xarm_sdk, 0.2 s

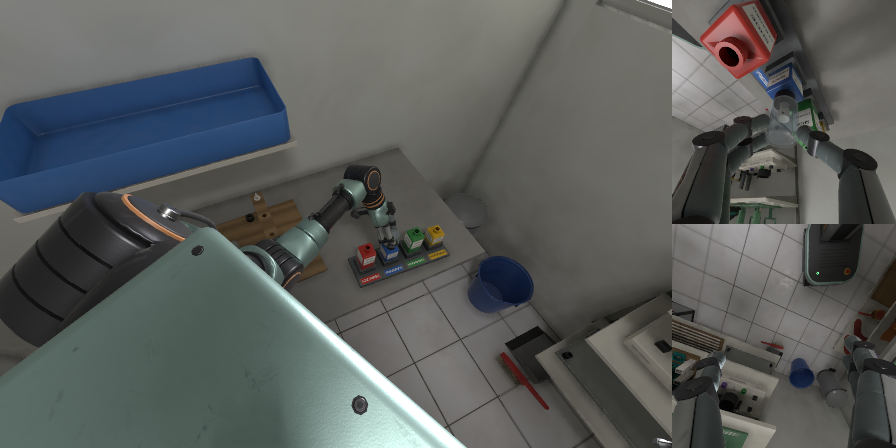R 375 -404 368, 0 0 -100, 0 100 0, 126, tips 0 -75 146, 12 74 147, -12 74 147. L 570 211 160, 20 -42 -89, 89 46 -2, 29, tips 0 23 145, 12 -23 146, -12 -23 146. Base. Head 40 55. Camera 109 45 875, 44 37 -82, 64 -77 0
right.set_servo_cartesian([375.1, -403.9, 367.8, 179.9, -0.1, -180.0])
right.set_gripper_position(850)
right.move_thumb(0.0, -74.9, 145.6)
right.move_index(11.5, 73.7, 146.7)
right.move_middle(-11.5, 73.7, 146.7)
left.set_servo_cartesian([570.0, 211.3, 159.9, -178.9, 27.5, 118.0])
left.set_gripper_position(194)
left.move_thumb(0.0, 22.9, 144.8)
left.move_index(11.5, -23.0, 146.2)
left.move_middle(-11.5, -23.0, 146.4)
base.move(0.0, 0.0, 0.0)
head.move(39.9, 55.1)

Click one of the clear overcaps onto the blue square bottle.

right.set_servo_cartesian([375.1, -404.1, 367.7, 179.9, -0.2, -180.0])
right.move_index(11.5, 73.6, 146.8)
right.move_middle(-11.5, 73.6, 146.8)
left.set_servo_cartesian([570.4, 210.7, 153.8, -178.8, 27.5, 118.0])
left.set_gripper_position(95)
left.move_thumb(0.0, 4.1, 137.8)
left.move_index(11.5, -8.3, 141.4)
left.move_middle(-11.5, -7.4, 141.6)
base.move(0.1, 0.0, 0.0)
head.move(39.8, 55.1)
